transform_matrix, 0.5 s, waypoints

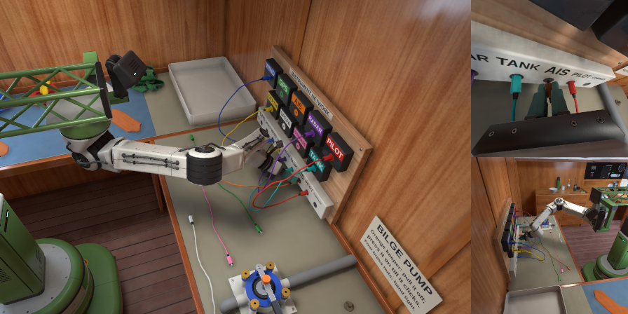R 1001 -132 895, 74 -39 -54, 0 -81 59, 14. Base. Camera 453 -827 1865, 28 64 -71, 94 -34 5
matrix: 0.670 0.001 0.742 1.001 0.438 -0.807 -0.395 -0.132 0.599 0.590 -0.541 0.895; gripper: 0.014
base: 0.000 0.000 0.000

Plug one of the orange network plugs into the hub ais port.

matrix: 0.668 0.002 0.744 1.015 0.441 -0.807 -0.393 -0.131 0.600 0.590 -0.540 0.896; gripper: 0.000
